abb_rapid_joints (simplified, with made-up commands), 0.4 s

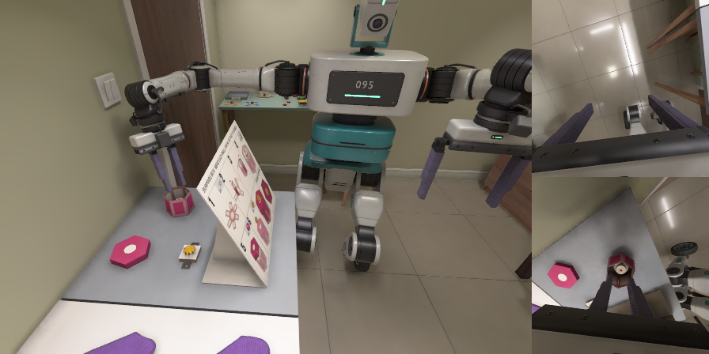R joints 93 88 -89 89 -78 86 -58, 411 -511 92, 12 21 -97, -86 51 0, 34. L joints 108 46 -93 107 105 -96 62, 427 198 171, 0 0 -100, 0 -100 0, 128. Torso joints 199. Base. Camera 943 -115 512, -82 -19 -55, -22 98 -1
T_ROB_R: MoveAbsJ [92.9,88.3,-89.1,89.3,-78.1,86.3,-58.3], v10, fine, tool0;
T_ROB_R: g_MoveTo 33.6;
T_ROB_L: MoveAbsJ [108.4,46.1,-92.9,107.1,105.3,-96.1,61.5], v10, fine, tool0;
T_ROB_L: g_MoveTo 128.0;
Set_torso [198.9];
Set_base [0.0,0.0,0.0];

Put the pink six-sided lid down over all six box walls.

T_ROB_R: MoveAbsJ [93.1,88.2,-88.8,89.3,-78.1,86.9,-58.1], v10, fine, tool0;
T_ROB_R: g_MoveTo 109.7;
